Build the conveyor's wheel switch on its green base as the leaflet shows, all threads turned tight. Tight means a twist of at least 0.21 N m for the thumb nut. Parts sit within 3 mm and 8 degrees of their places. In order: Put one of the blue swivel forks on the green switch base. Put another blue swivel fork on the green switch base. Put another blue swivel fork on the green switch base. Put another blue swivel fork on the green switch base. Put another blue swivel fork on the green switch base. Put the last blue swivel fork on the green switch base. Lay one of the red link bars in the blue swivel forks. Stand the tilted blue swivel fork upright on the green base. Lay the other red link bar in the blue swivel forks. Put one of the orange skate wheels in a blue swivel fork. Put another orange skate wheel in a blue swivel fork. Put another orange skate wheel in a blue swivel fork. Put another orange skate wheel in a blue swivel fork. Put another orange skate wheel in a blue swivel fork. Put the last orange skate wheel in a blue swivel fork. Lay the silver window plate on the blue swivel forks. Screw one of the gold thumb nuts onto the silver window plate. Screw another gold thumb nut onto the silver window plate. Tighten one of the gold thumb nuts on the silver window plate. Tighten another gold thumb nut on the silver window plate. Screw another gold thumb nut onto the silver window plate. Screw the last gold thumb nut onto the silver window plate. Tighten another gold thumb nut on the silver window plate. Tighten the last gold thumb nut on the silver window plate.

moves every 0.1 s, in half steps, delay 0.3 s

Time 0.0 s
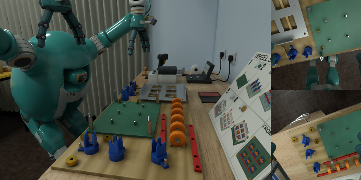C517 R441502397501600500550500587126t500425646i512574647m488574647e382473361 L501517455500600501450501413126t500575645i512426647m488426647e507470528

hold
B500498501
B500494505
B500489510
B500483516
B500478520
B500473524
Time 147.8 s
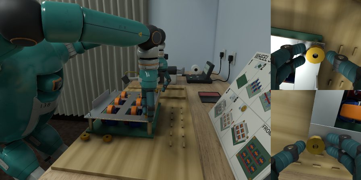C517 R507560382500600500475500597033t500474646i512525647m488524646e444494344 L521562451500600500599500512032t500525646i512476646m488475647e480490512

R501500503503380499500 L500500500497380501500
R502500501502384501500t500505500i500495500m500497501e502508501 L498500499500384500500t500495500i500503501m500504500e494480492
R500500500500408500500t500506500i500494500m500496501 L498500499500402500500t500494500i500504501m500505500
R499498502500436500500t500506500i500494500m500495500 L500498500500426500500t500494500i500505500m500505500
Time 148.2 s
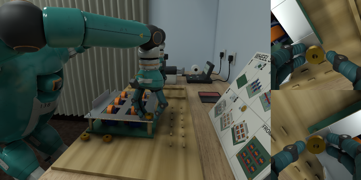C517 R507560382500600500414500552033t500474646i512525647m488524646e444495344 L521562452500600500562500578032t500525646i512476646m488475647e479488512

R500500500500466500500t500505500i500499500m500494500 L500500500499458502500t500499500i500506500m500505500
R502500501500494500500t500505498i500495498m500496498 L500500500500488500500t500495498i500504499m500504499
R500500500500526500500t500511495i500489496m500492497 L500500500500518500500t500484493i500511496m500511496
R500500500500556500500t500511495i500488496m500492497e499492502 L500500500500546500500t500475488i500517493m500517493
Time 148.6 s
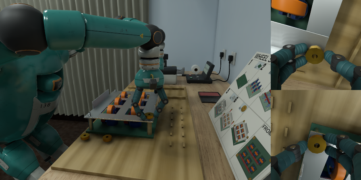C517 R507560383499600500402499482024t500480646i512521647m488521647e445497344 L521562452500600500490500600024t500521646i512480647m488479647e479485510

R500500500500586500500t500512495i500487496m500492497 L500500500500578500500
R500500500498608499500t500516494i500485495m500490497 L500498500501604498500t500476489i500516493m500517493
R498500499498618499500t500516493e497486501 L501498498501616498500i500517493e503508503
R498498499500618500500t500518492i500483494m500489496 L501498498502618501500
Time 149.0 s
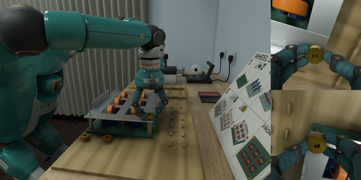C517 R508560382499600500400499501020t500482645i512520647m488517646e445497344 L521562452500600500504500600019t500519645i512483646m488482646e479486511

R498500499500618500500t500520491i500482493m500487495e497488501 L501498498502620501500m500517493
R497500501500620500500t500522490i500481493m500486495 L499498497501620498500
R497498501498620499500t500520491i500482493m500488495e500484506 L498498499501620498500
R497498503499618502500t500517493i500486495m500491497 L498500499501618498500
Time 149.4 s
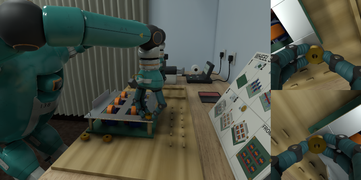C517 R508560382500600500434500575019t500482645i512519647m488516646e444495344 L521562452500600500576500565018t500518645i512483646m488482646e480488512

R497498503500618500500t500519492i500484494m500490496e498482506 L498500499500618500500
R497500503500620500500t500521491i500483494m500488496 L498498499502620501500
R496500505498620499500t500522490i500482493 L498498499501620498500
R498500506498620499500t500521490e501484511 L498500499501620498500e501506504
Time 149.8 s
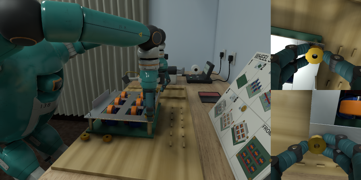C517 R507560382500600500528500596018t500482645i512519646m488516645e443491345 L521562451500600500596500471018t500518645i512483646m488482646e481492513

R498500506500618500500i500483494 L497500501501620498500
R498498506500618500500e501484511 L497498501500618500500
R500500506500620500500 L497500501500618500500
R500500506500620500500e503482516 L497500501501620498500
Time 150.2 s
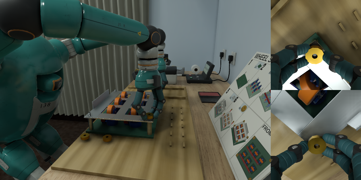C517 R507560382501600499592500538018t500482645i512518646m488516646e443488346 L521562451500600500537500407018t500518645i512483646m488482646e481494514

R503500505500618500500 L497500501501620498500
R503500505500618500500t500520491 L497500501502618501500
R503500503498620499500e501482517 L499500502502618501500e499504502
R503500503498620499500 L499500502500620500500
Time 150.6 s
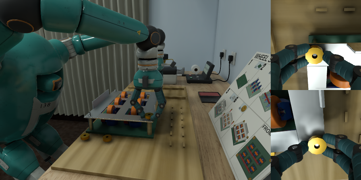C517 R507560382500600500592500462018t500482645i512519646m488516646e443485348 L521562451500600500461500408018t500518645i512483646m488482646e481496514

R503500503500620500500 L499500502500620500500
R504500501500618500500e501482517 L499500502500620500500
R504500499498618499500 L499500502500620500500
R504500499498612499500 L499500502501614498500
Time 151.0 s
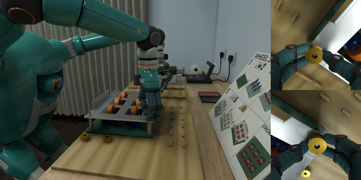C517 R507560383500600499529499404018t500482645i512519646m488516646e443482351 L521562451500600500404500472018t500518645i512483646m488482646e482498515

R503500499500580500500e500488513 L500500500503588499500
R503500499500546500500 L500500500502556501500
R503500499500522500500t500516493i500485494m500490496 L500500500500528500500
Rt500514494i500487495m500492497
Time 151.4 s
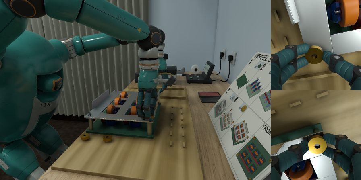C517 R507560383499600500440499420018t500482645i512519647m488516646e444478355 L521562452500600500422500563018t500517645i512483646m488482646e482501516

Rt500516494i500485495m500490497
Rt500518492i500483493m500488495
Rt500515494i500486495m500490496 Lt500483493i500513495m500513496
R501498498t500505498i500495499m500497499 L500498500t500494498i500505499m500505499
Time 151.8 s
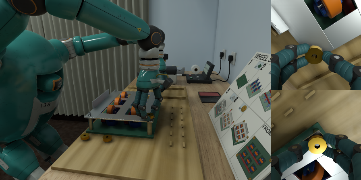C517 R507560383499600500429499430019t500482645i512519647m488517646e444477355 L521562452500600500435500576018t500518645i512483646m488482646e482501516

Rt500499500i500501500m500501500 Lt500501500i500499500m500499500
R501498498500492500500t500498500i500502500m500502500 L500498500500494500500t500502500i500498500m500498500
R501498498500480500500t500497500i500503500m500503500 L500498500500480500500t500503500i500497500m500497500
R500498500501448498500t500496500i500504500m500504500e499502496 L500498500499448502500t500503500i500497500m500497500e499490497
R499500502501414498500i500503500 L500500500499414502500i500497500
R499500502500394500500m500503500 L500500500500392500500m500500499
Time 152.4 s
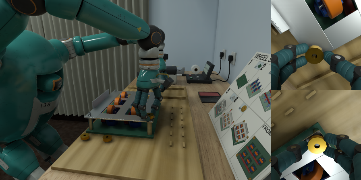C517 R507560383499600500434499425024t500479645i512522647m488519646e444477355 L521562452500600500430500571024t500520645i512480646m488479646e482501516

R498502499501384503500 L501500498500384500500t500502500
R498500499502380501500t500499500e499518483 L501500498500382500500t500502500i500499500m500499500e499488497
R498500499503382499500t500499500m500501500 L501500498498382499500t500502500i500499500
R497500501500382500500t500499500e499512489 L501500498498382499500i500499500
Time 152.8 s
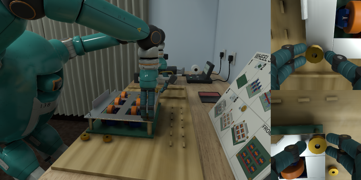C517 R507560383500600499490499400030t500476645i512524647m488523646e443479353 L521562452500600500401500516028t500523645i512477646m488477646e482499515

R498500499500382500500 L501500498497380501500t500501500
R500500500502380501500t500499500 L501500498499380502500
R499502497502380501500e500516487 L502500501499382502500e497488495
R501500498502382501500 L503500499500382500500
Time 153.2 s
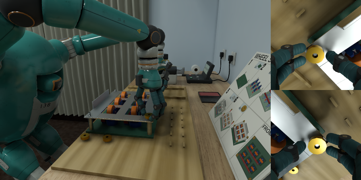C517 R507560383500600499571499430032t500475645i512524647m488524646e443483349 L521562451500600500425500434031t500525645i512476646m488476646e481497515

R500500500500382500500e502512494 L502500501500380500500
R501502498500380500500 L500500500500380500500
R501500498502380501500 L502500501498382499500
R501500498502382501500e500512494 L500500500498382499500
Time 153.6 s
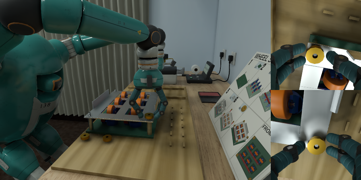C517 R507560382500600500599500511032t500475645i512524647m488524646e443487347 L521562451500600500505500400032t500525645i512476646m488476646e481495514

R502498501503382499500 L501500503499380502500e495482496
R502498501500380500500 L501498503499380502500
R500502500500380500500 L500498500498382499500
R502502501502382501500e501514496 L500502500500382500500
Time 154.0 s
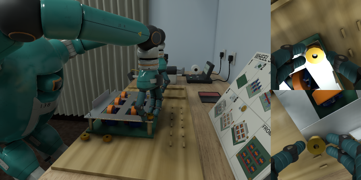C517 R507560382501600501544499590032t500474645i512524647m488524646e443490345 L521562451500600500587500450032t500525645i512476646m488476646e481492513

R502500501502382501500 L499500502499380502500
R501500503500380500500e504510501 L499498502497380501500
R501502503500380500500 L499500502498382499500
R501498503503380499500e501508498 L499500502500382500500
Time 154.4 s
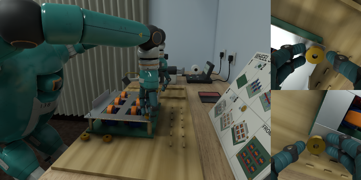C517 R507560382500600501468499595033t500474645i512524647m488524646e444493344 L521562451500600501597500526032t500525645i512476646m488476646e480490512

R502500501503384499500t500503500i500495499m500497500 L498500499499382502500t500497500i500504500m500503500e495480490
R500500500500394500500t500504500m500496500 L500500500499392502500t500496500i500505500m500504500
R499500502500412500500t500504500i500495500m500496500 L500498500498408499500t500496500
R500502500500446500500t500504500i500501500m500496500 L497502501500442500500t500496500i500505500m500504500
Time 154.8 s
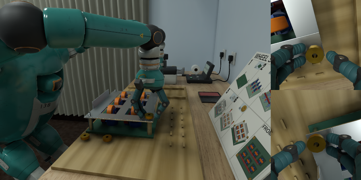C517 R508560382500600501406499534032t500475645i512524647m488524646e444496344 L521562452500600501541500591032t500525645i512476646m488476646e479488512

Rt500504500i500501500m500496500 L500500500500478500500t500496500i500500501m500504500
R500500500500510500500t500504500m500496500 L502500501500504500500t500496500i500499500m500501500
R500500500500532500500t500510496i500490497m500492497 L502500501500526500500t500489496i500509497m500508498
R501500498500566500500t500518492i500483495m500486495e499490502 L502502501500562500500t500479490i500519492m500516494
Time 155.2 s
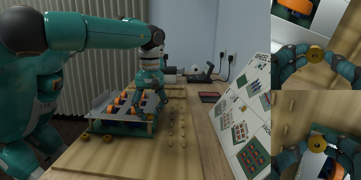C517 R508560383500600500402500482024t500479645i512522647m488520646e445498344 L521562452500600500486500599023t500521645i512481647m488480646e478485510

R499500497500598500500 L501500498500596500500t500482491i500518493m500515494
R499498497498614499500t500519491i500484494m500487495e497486501 L501500498501612498500t500483493i500516494m500514495
R498498499498618499500t500518492i500485495m500489496 L501500498501618498500i500515495m500513496
R498500499500618500500t500520491i500484494m500487495e497488501 L500500500503620499500
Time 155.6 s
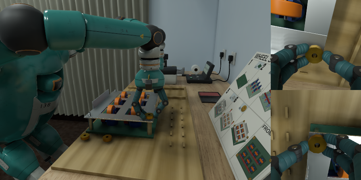C517 R508560382500600501404500528019t500482645i512519646m488516646e444496344 L521562452500600500529500596018t500518644i512482646m488482646e479487511

R496498499500618500500t500522489i500482493m500486494 L501500498503618499500m500512496
R496498501499618502500t500524487i500480492m500484493e499486504 L501500498502618501500
R496500501499620502500t500524488i500481493 L500500500500620500500t500484493i500514495
R495498503500620500500e500482506 L498500499501620498500t500485494m500511496
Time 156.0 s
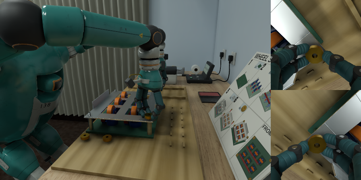C517 R508560382501600500460500592018t500482645i512519646m488516645e444494344 L521562451500600500592500539018t500518645i512482646m488483646e480490512

R496498505498618499500 L498500499501618498500e501506503
R496498505500618500500 L498500499503618499500
R496498505500620500500 L498500499501620498500i500513496
R498498506500620500500e503484511 L498500499500620500500
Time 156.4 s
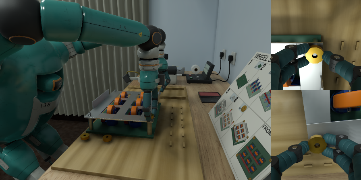C517 R507560381501600500547500589018t500482644i512519646m488516645e443490345 L521562451500600500588500453019t500518645i512482646m488483646e481492513

R500498508499618502500 L498500499500620500500
R500498508498618499500 L498500499501620498500
R500498506498618499500e502482513 L497500501501620498500t500486495m500510497e499504502
R502498507500620500500 L499500502502618501500i500512496
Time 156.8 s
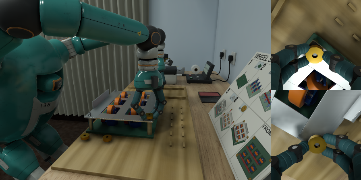C517 R507560382500600500598500519018t500482644i512519646m488516645e443488346 L521562451500600500518500402019t500518645i512482646m488483646e481495514

R502498507500620500500e502482515 L499500502502618501500
R505498506498618499500 L499502502500620500500m500509497
R505498504498618499500e501482517 L499502502500620500500
R505498504501620498500 L499500502500620500500
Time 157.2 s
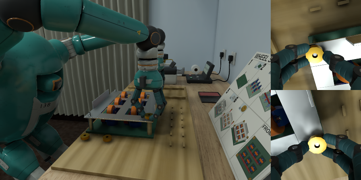C517 R507560382500600500577500436018t500482644i512519646m488516645e443484348 L521562451500600500435500424019t500519645i512482647m488483646e482497514

R506498502501620498500e503482518 L499502502500620500500t500487495i500511496
R506498502498620499500 L499502502501618498500t500488495m500509497
R506498500498616499500 L501500503501616498500e499502502
R505498497500596500500 L501502503502600501500m500508497
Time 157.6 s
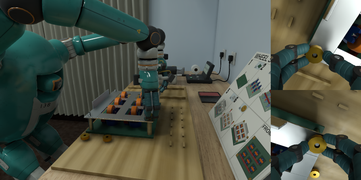C517 R507560383500600500498500400018t500482644i512519646m488516645e443481351 L521562451500600500400500503019t500518645i512482647m488483646e482499515

R505498497500572500500 L500502500502578501500
R503498497498540499500e499490510 L500500500500544500500m500509497
Lt500487495i500512496m500510497
L500500500500502500500
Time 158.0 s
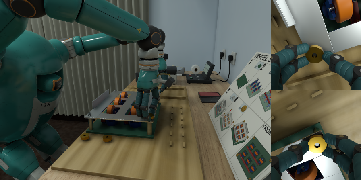C517 R507560383499600500437500422018t500482644i512519646m488516645e444479354 L521562452500600500424500565019t500518645i512482647m488482646e482500515

hold
Rt500518492i500485495m500488496 Lt500490497i500509497m500508498
Rt500506498i500495499m500496499 Lt500497499i500503499m500503499
Rt500499500i500501500m500501500 L500500500500498500500t500501500i500499500m500499500
R503496497501494498500t500498500i500502500m500502500 L500500500500494500500t500502500i500498500m500498500
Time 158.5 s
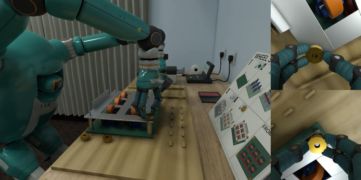C517 R507560383499600500429499430018t500482644i512519646m488516646e444477355 L521562452500600500433500574019t500519645i512482647m488482646e482501515

R503498499501480498500t500497500i500503500m500503500 L500500500500482500500t500503500i500497500m500497500
R502498501500446500500i500503500m500503500 L498500499500448500500t500504500i500496500m500496500
R500500500502412501500e500512487 L499500497500414500500i500496500m500496500
R500500500502392501500i500501500m500501499 L501500498499394502500m500498500
R497500501500384500500m500500499 L501498498497384501500t500501500m500499500e499488496
